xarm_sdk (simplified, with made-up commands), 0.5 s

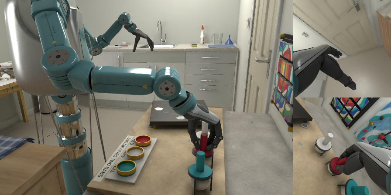R 470 -577 92, 0 0 -100, 100 -9 0, 15, tips 15 31 124, 21 62 125, 4 61 125. L 454 337 269, 0 0 -100, -100 0 0, 96, tips 15 12 123, 21 -106 124, 4 -106 125. Base. Camera 223 -1107 432, 16 94 -32, 98 -18 -4
right.set_servo_cartesian([469.6, -576.8, 91.9, -180.0, -0.1, 84.8])
right.set_gripper_position(131)
right.move_thumb(15.2, 31.5, 124.2)
right.move_index(21.0, 61.8, 125.3)
right.move_middle(3.9, 60.7, 125.4)
left.set_servo_cartesian([454.2, 337.4, 268.5, -180.0, 0.0, -90.0])
left.set_gripper_position(850)
left.move_thumb(15.1, 12.0, 123.1)
left.move_index(21.2, -105.7, 124.2)
left.move_middle(4.1, -106.2, 125.3)
base.move(0.0, 0.0, 0.0)

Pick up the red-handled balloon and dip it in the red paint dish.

right.set_servo_cartesian([462.3, -568.7, 144.8, -180.0, 0.0, 84.8])
right.set_gripper_position(105)
right.move_thumb(15.1, 33.3, 123.7)
right.move_index(20.6, 60.9, 124.6)
right.move_middle(4.0, 60.1, 124.9)
base.move(0.0, 0.3, 0.0)
